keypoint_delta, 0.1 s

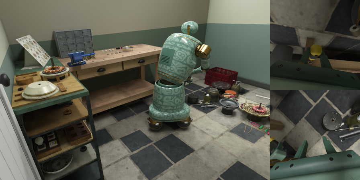R 664 917 2075, -1 95 30, 100 0 1, 51. L 411 1043 2067, -41 78 47, -83 -10 -55, 32. Base. Camera 1237, -2 42 91, 100 5 0

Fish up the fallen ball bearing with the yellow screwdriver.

L505492496496484516480485506 B500500500
